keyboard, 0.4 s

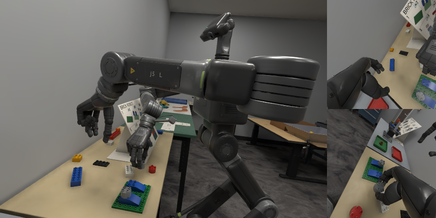R -58 320 597, 1 100 1, -36 1 -93, 23, tips 15 27 124, 24 65 125, 6 63 125, -10 43 56, -22 42 51. L -174 173 465, 0 100 0, 80 0 -60, 49, tips 15 -14 124, 24 -79 126, 7 -79 125, -10 -40 66, -21 -39 59. Base. Camera 390, 2 16 99, 100 -10 0

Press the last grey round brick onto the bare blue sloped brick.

R> a14 f8 s53 e2 x15 thumb 1 0 0 ring -1 1 0
